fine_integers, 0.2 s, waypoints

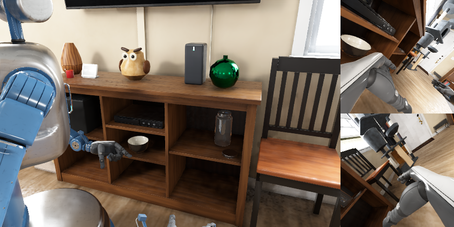R 547 -371 395, 70 66 -26, 69 -72 3, 136, tips 21 -16 175, 30 148 177, 6 149 178, -18 150 173, -40 147 146. L 382 182 422, 19 -93 -31, -98 -17 -7, 97, tips 21 16 175, 22 -143 178, 9 -62 106, -14 -57 94, -30 -56 85. Camera 159 -1021 1130, 39 85 -34, 91 -42 -1
54720,-37108,39524,-20331,-8460,-15684,13630,2123,-1551,17526,2994,14845,17698,562,14915,17795,-1780,14969,17269,-3987,14702,14587,38212,18214,42192,15650,-13843,12122,9697,2143,1575,17519,2168,-14322,17787,908,-6183,10603,-1389,-5721,9394,-3014,-5566,8503

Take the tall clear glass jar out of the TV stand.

54764,-37102,38422,-20330,-8470,-15692,13630,2119,-1548,17527,2995,14843,17699,560,14914,17796,-1782,14967,17270,-3988,14700,14588,38168,18264,41099,15656,-13858,12127,9758,2128,1542,17530,2155,-14835,17593,910,-6181,10590,-1395,-5655,9427,-2984,-5573,8512
